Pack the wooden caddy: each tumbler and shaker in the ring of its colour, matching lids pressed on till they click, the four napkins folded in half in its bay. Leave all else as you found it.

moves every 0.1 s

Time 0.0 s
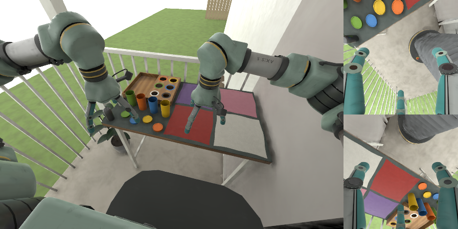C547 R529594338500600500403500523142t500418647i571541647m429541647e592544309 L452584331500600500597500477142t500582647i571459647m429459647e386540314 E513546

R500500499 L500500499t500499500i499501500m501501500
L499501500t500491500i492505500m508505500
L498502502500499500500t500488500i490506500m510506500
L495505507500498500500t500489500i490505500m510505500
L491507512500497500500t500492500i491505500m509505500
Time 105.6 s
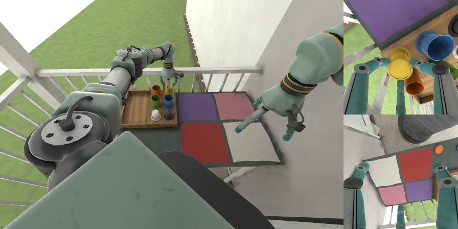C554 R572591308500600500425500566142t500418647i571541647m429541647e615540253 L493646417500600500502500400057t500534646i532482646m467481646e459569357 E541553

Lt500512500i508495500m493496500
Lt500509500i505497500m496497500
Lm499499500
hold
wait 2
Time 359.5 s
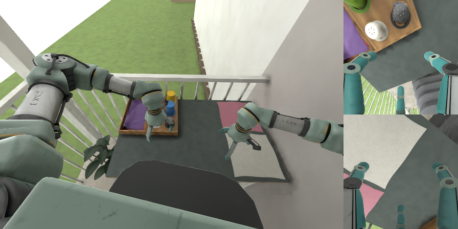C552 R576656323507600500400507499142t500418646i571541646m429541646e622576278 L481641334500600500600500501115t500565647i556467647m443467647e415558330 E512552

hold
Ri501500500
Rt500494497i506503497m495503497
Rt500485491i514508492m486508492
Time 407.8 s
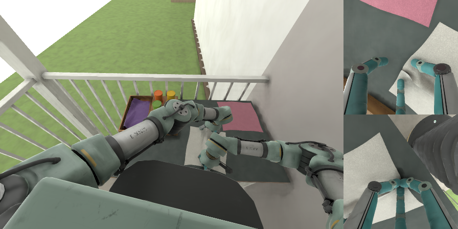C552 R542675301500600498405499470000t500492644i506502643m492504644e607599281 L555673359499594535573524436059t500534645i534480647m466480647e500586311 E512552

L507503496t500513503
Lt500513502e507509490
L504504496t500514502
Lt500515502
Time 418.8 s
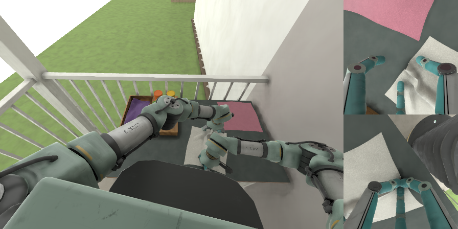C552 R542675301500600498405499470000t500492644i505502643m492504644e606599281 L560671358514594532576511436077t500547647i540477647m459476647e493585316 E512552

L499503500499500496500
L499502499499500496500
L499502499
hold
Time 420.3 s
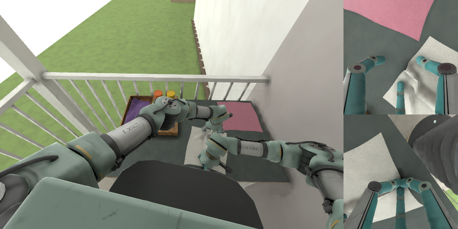C552 R542675301500600498405499470000t500492644i505502643m492504644e606599281 L560672358517594531576508436077t500547647i540477647m460476646e492587316 E512552

L497502500
L495503501
L494503501
L493503501m497499502
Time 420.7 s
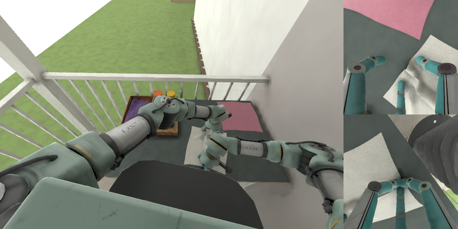C552 R542675301500600498405499470000t500492644i505502643m492504644e606599281 L559672358517594531576508436075t500547647i540477647m462479646e490587317 E512552

L492502502m495498502
L491502502m494496502
L490503503m492494502
L489503502m491492502
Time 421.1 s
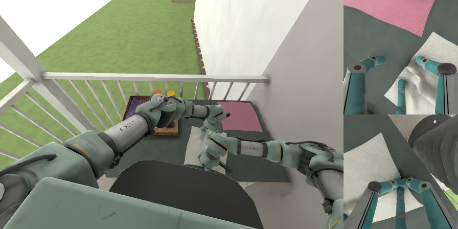C552 R542675301500600498405499470000t500492644i505502643m492504644e606599281 L558672359517594531576507436073t500547647i540477647m464482646e488586318 E512552

L489503502m490491501
L489503502m489490501
L489503502m488489501
L489503503m487489501
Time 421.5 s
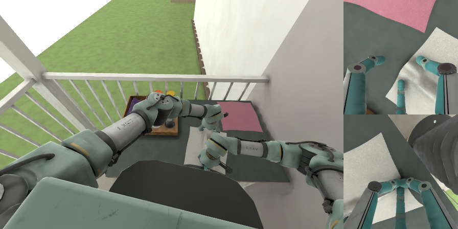C552 R542675301500600498405499470000t500492644i505502643m492504644e606599281 L555672359517593531576507436074t500547647i540477647m464480646e485586320 E512552

L489503502m486489501
L489503502m486489501
L490504502m486489501
L491504502m486490500
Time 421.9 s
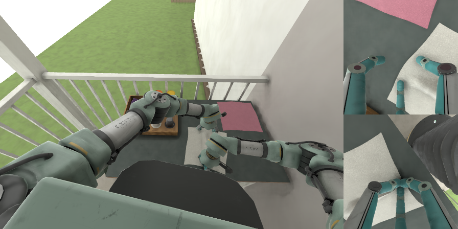C552 R542675301500600498405499470000t500492644i505502643m492504644e606599281 L553672360517593531576507436076t500547647i540477647m462477646e483586322 E512552

L492504501m485490500
L493503501
Lm485491500
hold
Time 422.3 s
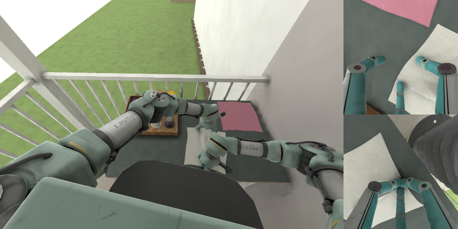C552 R542675301500600498405499470000t500492644i505502643m492504644e606599281 L552672360517593531576507436078t500547647i540477647m459475646e482585322 E512552

hold
L496504500
hold
Lm487493501
Lm487493501
Lm487494501
hold
L497504499
L498503499
L500504499m487494501
L501504498m488495501
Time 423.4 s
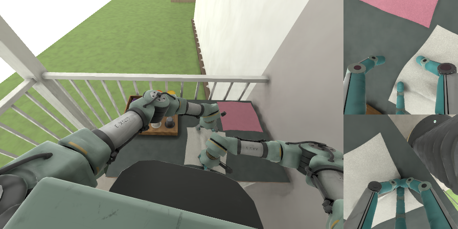C552 R542674301500600498405499470000t500492644i505502643m492504644e606599281 L552671360517593531576508436079t500547647i540477647m458474647e482585322 E512552

L502504498
L502504498m490497500
L503504498
L504504497m492500500
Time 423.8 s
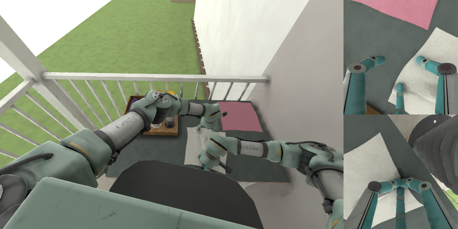C552 R542675301500600498405499470000t500492644i505502643m492504644e606599281 L554671360517594531576508435082t500547647i540477647m455471647e484585321 E512552

L504504496m493502500
L504504496m495504500
L505503496m497506501
L506503496m498508501
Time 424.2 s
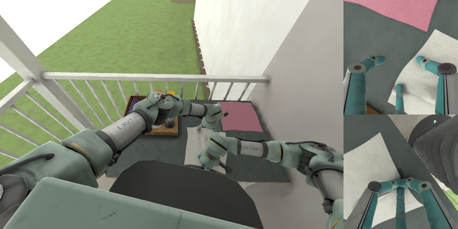C552 R542674301500600498405499470000t500492644i505502643m492504644e606599281 L555671360516594532576509435084t500547647i540477647m453468647e486585320 E512552

L507503495m500510501
L507504495m502512500
L507504496m504513500
L507503496m505514500
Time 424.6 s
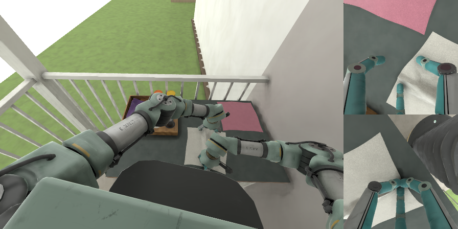C552 R542674301500600498405499470000t500492644i505502643m492504644e607599281 L557671359516594531576509435082t500547647i540477647m454472646e488586319 E512552

L508503496m505514500
L507502497m505512500
L506502497m504509500
L505502498m503506500
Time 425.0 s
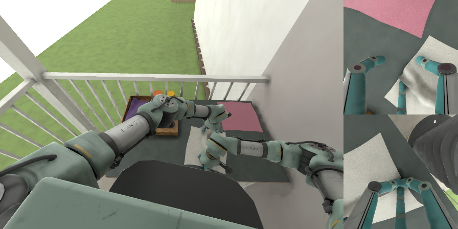C552 R542674301500600498405499470000t500492644i505502643m492504644e606599281 L559672359516594531576508435076t500547647i540477647m459481646e490586318 E512552

L504502498
L503503498
Lm501503500
Lm501502500
Lm501501500
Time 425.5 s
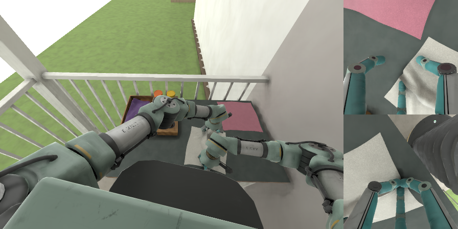C552 R542674301500600498405499470000t500492644i505502643m492504644e607599281 L560672359516594531576508436076t500547647i540477647m459480646e491586317 E512552

Lm501500501
Lm501500501
Lm502499501
L501503499501500499500
L502503498502500501500m501499501
L502504498502500503500m501499501
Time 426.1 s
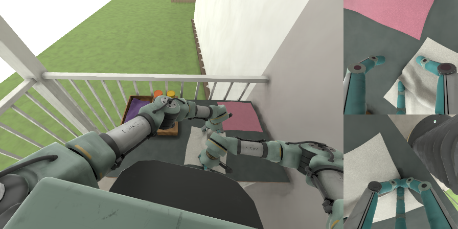C552 R542674301500600498405499470000t500492644i505502643m492504644e606599281 L560672358516594531576509436077t500547647i540477647m460478646e492586317 E512552

L502505498502500505500m501499501
L501505499502500505500t500498500i498501500m503501500
Lt500494499i493504499m508504499
L499504499501500502500t500490499i487507498m513507498
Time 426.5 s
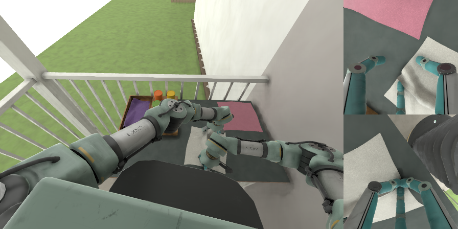C552 R542674301500600498405499470000t500492644i505502643m492504644e606599281 L560672358510594533576514436076t500546647i540477647m460477646e496587313 E512552

Lt500486497i482510496m519511496
L499502498t500489498i487507497m513508497
L498500498t500502501i505497502m495498502
L498500497t500504502i507496503m492496503
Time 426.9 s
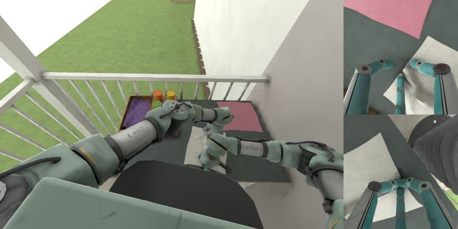C552 R542674301500600498405499470000t500492644i505502643m492504644e606599281 L560674357509594533575515436043t500532645i524486644m476486644e497587312 E512552

L497500498
L497501498i499501501m500500501
L497502498t500494499i491505498m507504499
L497502498t500489497i485509495m513508496
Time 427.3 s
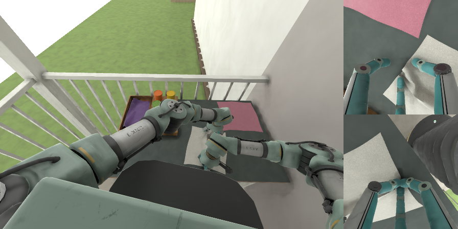C552 R542674301500600498405499470000t500492644i505502643m492504644e606599281 L560673357509594533575515436051t500536646i529483646m473484646e496587313 E512552

L497502498t500486496i483510493m516509494
L497501498t500488497i487508495m513508495
Lt500491498i491505497m509505497
L498500498t500507504i509495506m491495506
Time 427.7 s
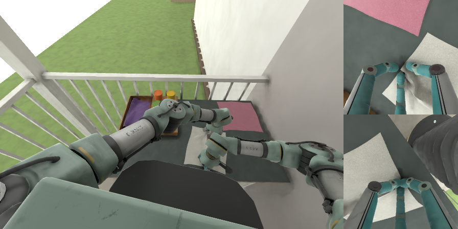C552 R542675301500600498405499470000t500492644i505502643m492504644e606599281 L559674356509594533575515436016t500520642i512493640m488493640e495587313 E512552

L498500498t500507504i507496506m492496506
L498500498t500500501i500500502m500500502
L498501497t500491498i488507495m512507495
L497501497t500490497i487507494m513507494
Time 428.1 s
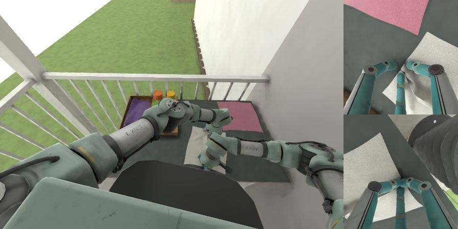C552 R542674301500600498405499470000t500492644i505502643m492504644e606599281 L559674356509594533575515436025t500524645i516491645m484491645e495587314 E512552

L497501498t500495498i494504497m507504497
L497500498t500497500i497502500m503502500
Lt500498500
L498501498t500497500i497501500m503501500
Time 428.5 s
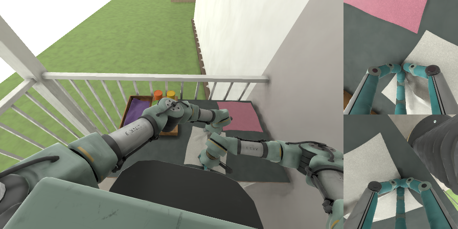C552 R542674301500600498405499470000t500492644i505502643m492504644e606599281 L558674355509594533575515436005t500515643i507496642m493496642e494587315 E512552

L498501498t500496499i496502498m504502498
L497501498i495502498m505502498
Lt500496499i495502498m505503498
L497500498i495502498
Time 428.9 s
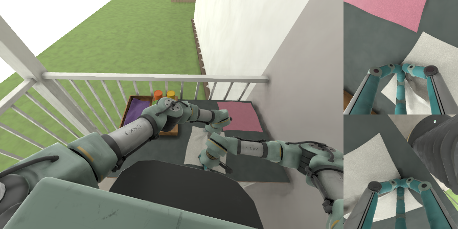C552 R542674301500600498405499470000t500492644i505502643m492504644e606599281 L557675355509594534575515436001t500512643i506497642m494497642e493587315 E512552

L498501497t500496499i494503497m506503497
L498501497
L498501498t500495499i493503497m507504497
L497501499t500494498i492504496m508505496
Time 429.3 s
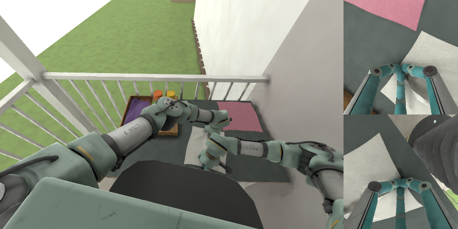C552 R542675301500600498405499470000t500492644i505502643m492504644e606599281 L557675355509594533575515436000t500512643i505498642m494497642e492587315 E512552

L498501499i491504495m509505495
Lt500493497m510506494
Li491504495
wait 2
R499499499 L499500499
R499497499 L498498499
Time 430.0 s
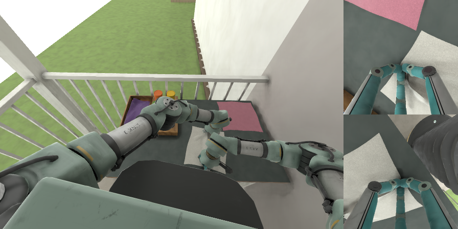C552 R542674301500600498405499470000t500492644i505502643m492504644e606599281 L557675355509594533575515436000t500511644i505498642m494497643e492587316 E512552

R500494499 L498495500t500493497
R500490500 L498491500
R499486500 L497486500i490504495m511506494
R499482499 L497482500t500492496
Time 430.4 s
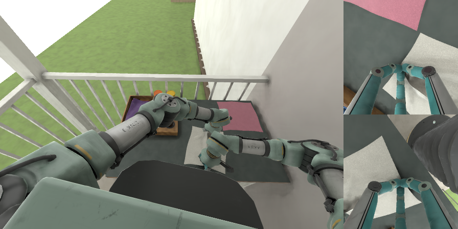C552 R542671301500600498405499470000t500492644i505502643m492504644e607598281 L556671355509594534575515436000t500511644i505499642m494496644e491585317 E512552

R499481499 L496480500
R499481499 L497480500i490504494m512507493
R499483499 L497482499
R499486499 L497485500
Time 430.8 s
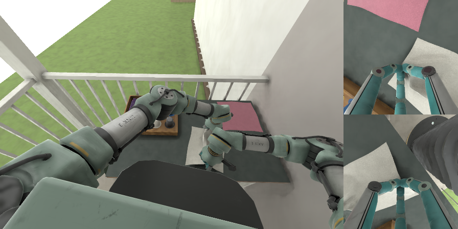C552 R542664301500600498405499470000t500492644i505502643m492504644e608594283 L555665355509594534575515436000t500511644i504501642m494497644e488579321 E512552

R500490499 L498490499t500491496
R499493500 L499493500
L499496499
Li489503494
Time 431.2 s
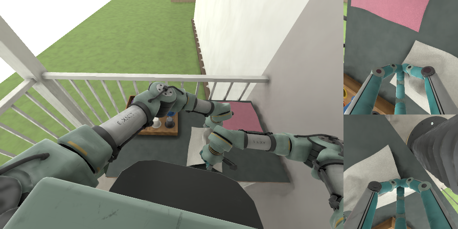C552 R542662301500600498405499470000t500492644i505502643m492504644e608593284 L555663355509594533575515436000t500511645i504500642m494496644e488577322 E512552

Lm512508492
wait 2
L500499500t500492496i491502495m511507493
L501498501t500499499i500497500m502502498
L501497501t500506501i509492503m493496501
L500497502t500506502i510491504m491496502
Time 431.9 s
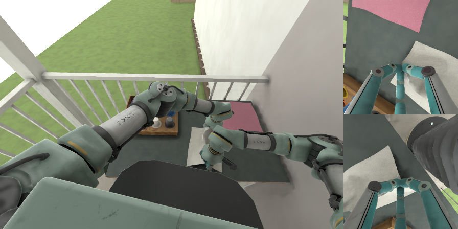C552 R542662301500600498405499470000t500492644i505502643m492504644e608593284 L555662355509594533575515436002t500512645i506498643m493495645e488577322 E512552

L499497501t500511502i513491503m487493502
L499497501t500505501i507496502m493496502
L498497501t500508500i508495501m492495501
L498497502t500503500i504498500m497498500
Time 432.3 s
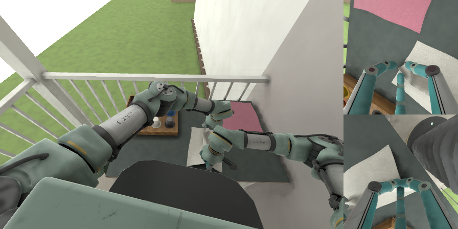C552 R542662301500600498405499470000t500492644i505502643m492504644e608593284 L555661356509594533575515436024t500520647i517491646m483490647e488576322 E512552

L497498502t500507500i507496500m494496500
L497498502t500503500i503498500m497498500
L497498501t500507500i506496500m494497500
L497498501t500503500i503498500m497498500
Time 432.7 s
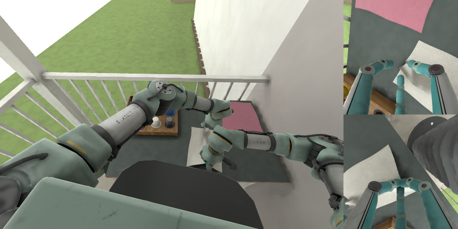C552 R542662301500600498405499470000t500492644i505502643m492504644e608593284 L555660357509594533575515436038t500527647i523487647m477486647e487576323 E512552

L497499502t500507500i506496500m494497500
L497499502t500503500i503498500m497498500
L497500502t500507500i506496500m493497500
L497500501t500503500i503498500m497498500
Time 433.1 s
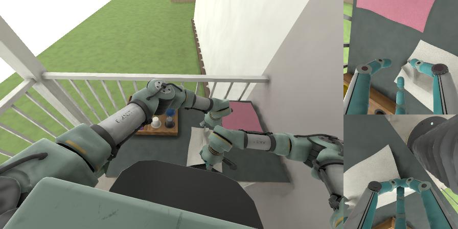C552 R542662301500600498405499470000t500492644i505502643m492504644e608593284 L554660358509594533575515436048t500533647i528484647m473484647e486575323 E512552

L497500501t500507500i506497500m494496500
L497500501t500503500i503498500m497498500
L497500502t500507500i507497500m494497500
L497500502t500503500i503498500m497499500
